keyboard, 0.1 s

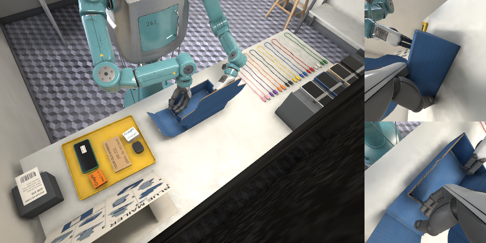R 9 806 527, -51 70 -50, 66 69 29, 20, tips 15 29 125, 21 64 125, 4 65 125. L 239 873 610, 15 84 -53, 80 21 56, 5, tips 14 -35 124, 21 -54 124, 4 -56 126. Base. Camera 890, 5 87 50, 100 -6 0

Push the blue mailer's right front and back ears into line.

R> z16 L> f1 x5
